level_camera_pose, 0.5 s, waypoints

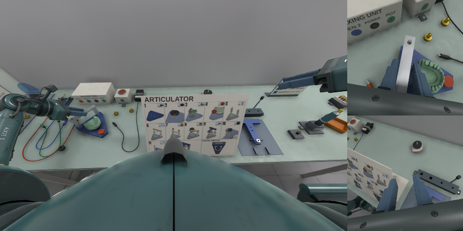R 353 223 303, -46 71 53, 76 0 65, 30. L -463 452 373, 38 79 49, 79 1 -62, 26. Base. Head 0 52. Camera 540, 0 79 62, 100 0 0
R588556326454571553576500565030 L384613343538579549579501438026 B500500500 E500500

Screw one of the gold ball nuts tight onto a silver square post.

L384611343537579549579501438031
